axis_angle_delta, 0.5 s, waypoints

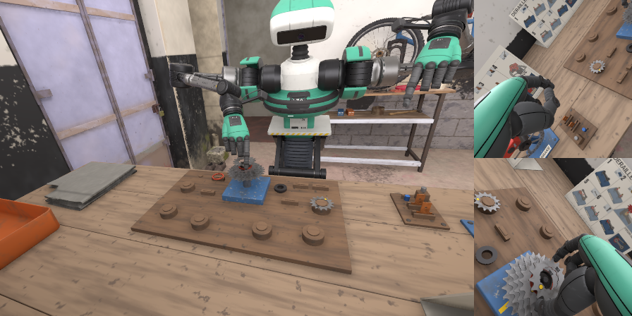R 486 -139 132, 2 2 -100, 92 39 2, 44, tips 15 7 124, 15 87 126, 6 45 63, -10 43 56, -22 42 51. L 395 300 281, 0 -1 -100, -91 42 0, 0, tips 33 -78 94, 29 -110 122, 6 -40 64, -10 -38 59, -22 -37 54. Base. Camera 1054 43 421, -85 -31 -43, -29 95 -10

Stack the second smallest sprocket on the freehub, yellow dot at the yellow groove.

right position: -0.2 0.1 -0.5; rotation: -0.19 0.96 0.21 0.8; gripper: 2.9; thumb: 0.0 0.9 0.0; index: 0.0 -0.7 0.0; middle: 0.0 0.0 0.0; ring: 0.0 0.0 0.0; little: 0.0 0.0 0.0
left position: 0.0 0.0 0.0; thumb: 0.0 0.0 0.0; index: 0.0 -0.1 0.0; middle: 0.0 0.1 0.0; ring: 0.0 0.0 0.1; little: 0.0 0.0 0.0
base: 0.0 0.0 0.0
